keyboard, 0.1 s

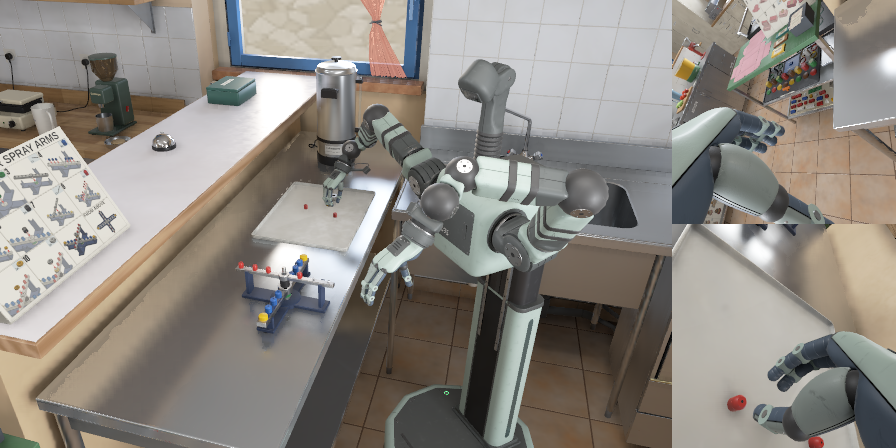R -7 938 1850, -1 100 -1, -73 -1 -68, 22, tips 12 22 104, 20 56 105, 6 57 105, -8 34 55. L 101 650 905, 0 100 0, 90 0 43, 81, tips 13 10 103, 18 -89 104, 3 -89 105, -11 -90 102. Base. Camera 1005, 0 49 87, 100 0 0

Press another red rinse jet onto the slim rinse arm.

-
